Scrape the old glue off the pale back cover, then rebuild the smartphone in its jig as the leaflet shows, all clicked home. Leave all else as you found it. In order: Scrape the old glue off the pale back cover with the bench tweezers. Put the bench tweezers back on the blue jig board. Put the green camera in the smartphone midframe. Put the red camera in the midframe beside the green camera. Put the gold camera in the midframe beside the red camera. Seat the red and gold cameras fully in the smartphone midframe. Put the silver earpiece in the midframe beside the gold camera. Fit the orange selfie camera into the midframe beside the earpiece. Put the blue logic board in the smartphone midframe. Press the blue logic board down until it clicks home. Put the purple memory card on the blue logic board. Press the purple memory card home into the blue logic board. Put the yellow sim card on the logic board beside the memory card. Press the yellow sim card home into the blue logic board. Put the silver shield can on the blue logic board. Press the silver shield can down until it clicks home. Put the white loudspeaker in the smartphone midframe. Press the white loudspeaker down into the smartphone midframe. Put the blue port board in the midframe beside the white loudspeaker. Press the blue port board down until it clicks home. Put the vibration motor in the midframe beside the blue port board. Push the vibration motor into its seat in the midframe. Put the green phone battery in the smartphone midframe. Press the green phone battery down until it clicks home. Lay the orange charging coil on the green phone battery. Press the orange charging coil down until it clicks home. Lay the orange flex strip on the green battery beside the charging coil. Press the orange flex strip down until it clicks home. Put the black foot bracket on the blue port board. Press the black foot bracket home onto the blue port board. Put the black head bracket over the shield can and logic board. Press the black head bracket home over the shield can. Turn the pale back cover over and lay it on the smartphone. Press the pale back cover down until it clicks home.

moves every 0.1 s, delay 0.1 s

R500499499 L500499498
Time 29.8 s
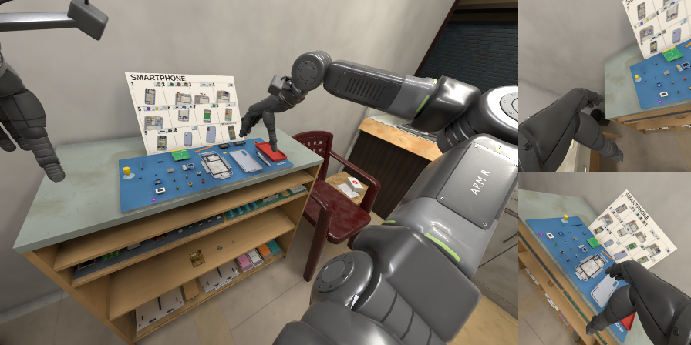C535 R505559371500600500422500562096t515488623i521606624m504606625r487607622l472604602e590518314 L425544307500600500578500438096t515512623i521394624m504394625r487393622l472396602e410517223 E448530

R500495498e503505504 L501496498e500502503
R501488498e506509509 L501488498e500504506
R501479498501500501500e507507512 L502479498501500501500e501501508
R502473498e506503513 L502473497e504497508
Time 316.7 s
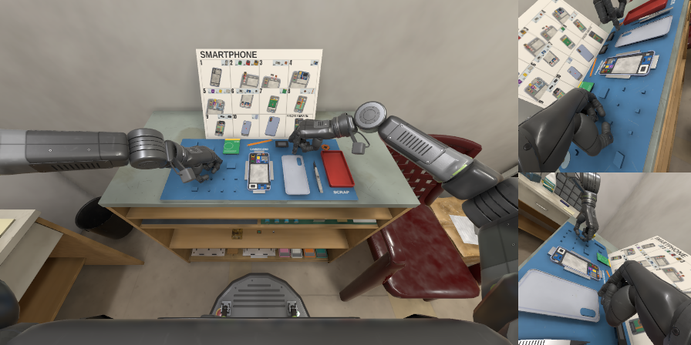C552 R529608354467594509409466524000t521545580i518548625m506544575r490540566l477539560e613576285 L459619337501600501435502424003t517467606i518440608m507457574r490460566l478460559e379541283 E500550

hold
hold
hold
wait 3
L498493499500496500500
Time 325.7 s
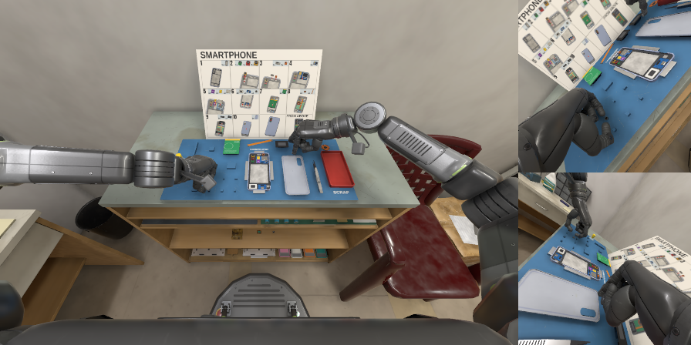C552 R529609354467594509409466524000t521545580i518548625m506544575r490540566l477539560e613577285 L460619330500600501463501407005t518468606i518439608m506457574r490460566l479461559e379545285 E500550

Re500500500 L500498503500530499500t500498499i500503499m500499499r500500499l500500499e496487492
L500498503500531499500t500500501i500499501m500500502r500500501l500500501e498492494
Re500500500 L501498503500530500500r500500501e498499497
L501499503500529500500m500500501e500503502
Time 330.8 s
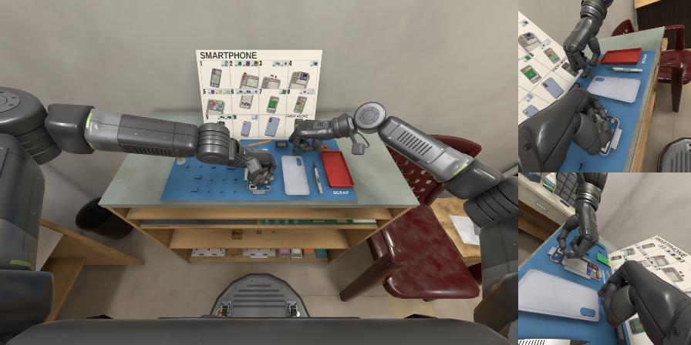C552 R528609354467594509409466524000t521545580i518548625m506544575r490540566l477539560e613576285 L504616329517597484432500427000t518464606i519446609m506456568r490459560l479460555e404546305 E500550

L504512498500497499500
L500513499l500500501
L499511499
hold
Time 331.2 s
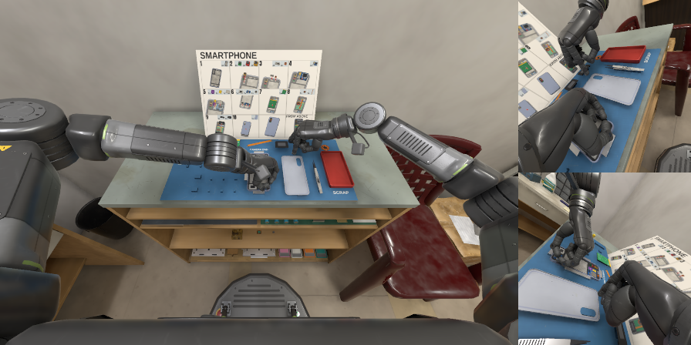C552 R528609354467594509409466524000t521545580i518548625m506544575r490540566l477539560e613576285 L506621328518597484435500424000t518464606i519446608m507456567r490458560l478460554e406551306 E500550

hold
hold
hold
hold
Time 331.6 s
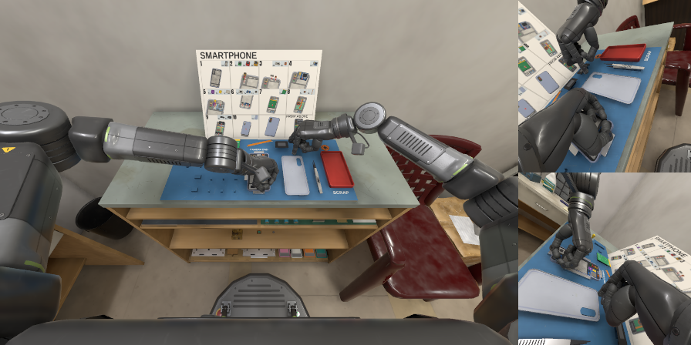C552 R528609354467594509409466524000t521545580i518548625m506544575r490540566l477539560e613576285 L506622328519597484435500424000t518464606i519446608m507456567r490458560l478460555e406552306 E500550

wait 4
L499499499
hold
hold
L498500498
hold
L498501498
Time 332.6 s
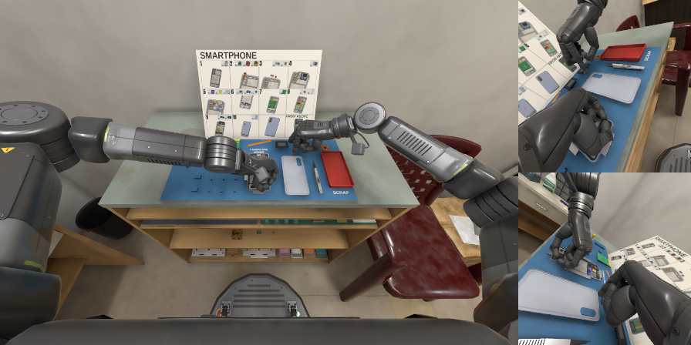C552 R528609354467594509409466524000t521545580i518548625m506544575r490540566l477539560e613576285 L506622328519597484435500424000t518464606i519446608m507456567r490458560l478460555e406552306 E500550

L499501499
L499501499
L499501499t499497499i500502499m500500501r500501500
L498501499
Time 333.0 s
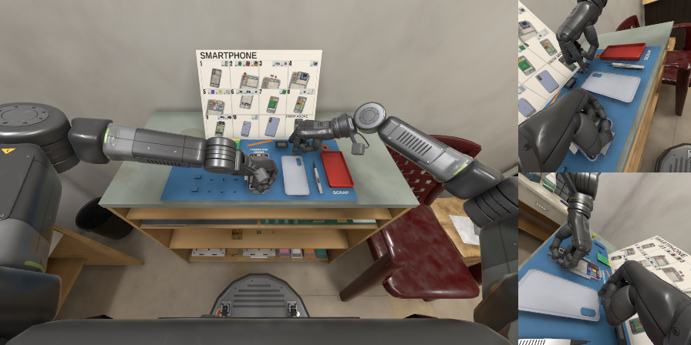C552 R528609354467594509409466524000t521545580i518548625m506544575r490540566l477539560e613576285 L506622328519597484435500424000t518464606i519446608m507456567r490458560l478460555e406553306 E500550

L497501500
hold
L497500501
Lt501496498m500500499l501500499
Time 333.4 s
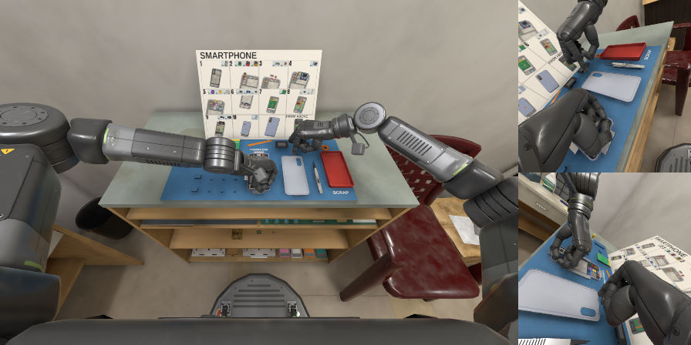C552 R528609354467594509409466524000t521545580i518548625m506544575r490540566l477539560e613576285 L506623328519597484435500424000t517464607i519446607m507456568r490459560l478460555e405553306 E500550

Lr499499499
L499500499t501496497
Lt500497498
Lt500499500i500501500r501500500
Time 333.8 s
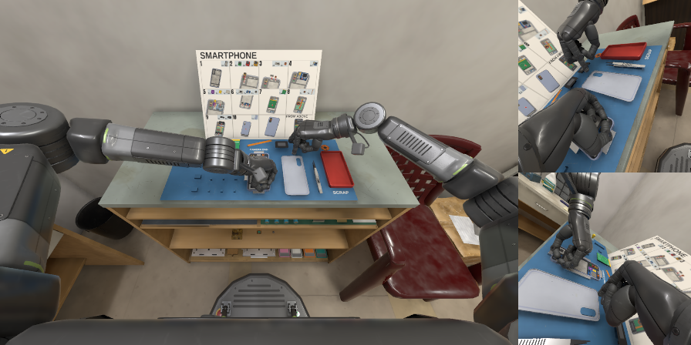C552 R528609354467594509409466524000t521545580i518548625m506544575r490540566l477539560e613576285 L505623329519597484435500424000t518464606i519446608m507456567r490458559l479460554e405553306 E500550

Lt500501500i500499500r501501501
Lt500502500
Lt500503500i500497500
L500500498t500503500i499496500
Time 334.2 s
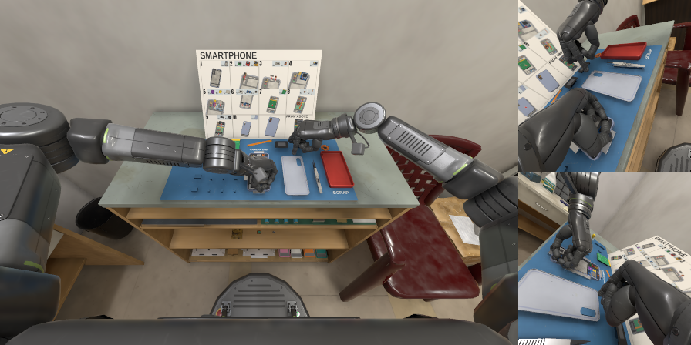C552 R528609354467594509409466524000t521545580i518548625m506544575r490540566l477539560e613576285 L505623329519597484435500424000t518465606i519446607m507456567r491459560l479460554e405553306 E500550

Lt500504501i499495501
Lt500504501i499495501
L499498499t500504501
L499488499i499496501
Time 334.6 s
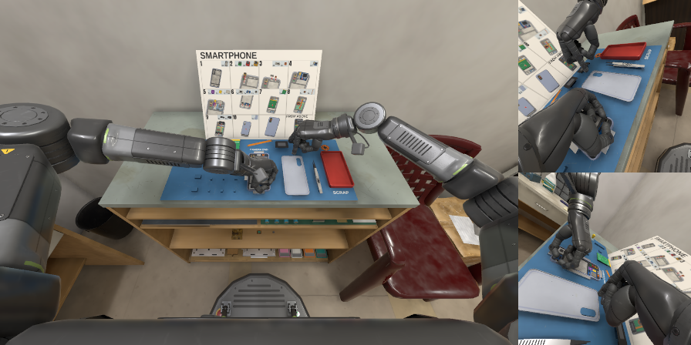C552 R528609354467594509409466524000t521545580i518548625m506544575r490540566l477539560e613576285 L505623329519597484435500424003t518468606i518442607m507456567r491459560l479460554e405553306 E500550

L499476500t499507501i499493501m500500502r500500501l500500502
L497468502500499500500t499511501i499489500m500500504r499500502e499476498
L494471505500497501500t498512500i498487499m500500505
L490481510501494502500t498514504i498485502m500500504r499500502l500500502
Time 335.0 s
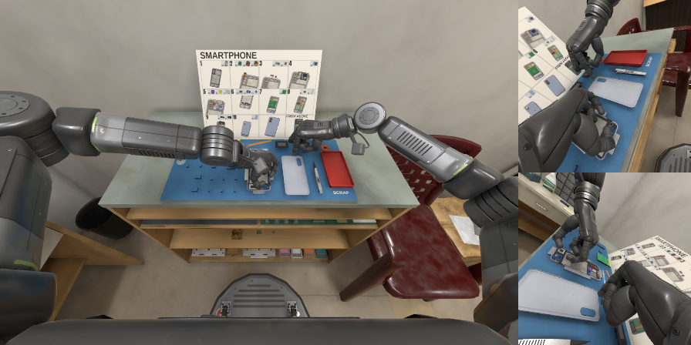C552 R528609354467594509409466524000t521545580i518548625m506544575r490540566l477539560e613576285 L505614329518597485436500423017t517476607i517433608m507457570r490459562l479460556e405548305 E500550

L488492514501492503500t497514511i498484511m500500503r500500502
L486498517501491503500t499514516i499486517r500500502l500500502
L486499518501491503500t502517513i500484514r500500502l500500502
L485499517502491503500t501513507i500491507r500500502
